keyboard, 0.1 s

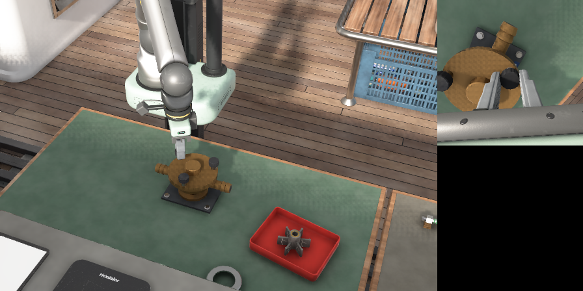R -91 967 1076, 0 100 0, -18 0 98, 25. Camera 1081, 1 66 75, 100 -1 0

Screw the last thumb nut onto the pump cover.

> e12 x25
